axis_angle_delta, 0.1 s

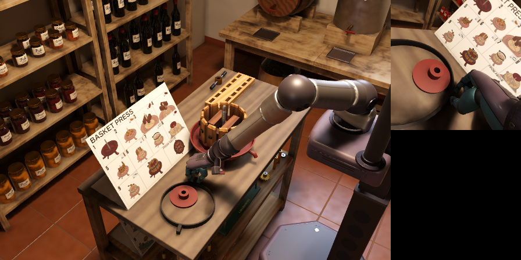R 462 365 17, 3 1 -100, 93 38 3, 0, tips 16 37 123, 16 59 124, 7 44 63, -10 42 57, -22 41 52. Base. Camera -136 1162 1119, 46 -61 -65, -80 -60 0

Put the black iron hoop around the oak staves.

position: -0.1 0.3 2.5; rotation: -0.62 0.69 -0.37 0.1; thumb: 0.4 3.1 -1.5; index: 0.6 -3.1 -1.6; middle: 0.0 0.1 0.0; ring: 0.0 0.1 -0.1; little: 0.0 0.0 0.0
base: 0.0 0.0 0.0
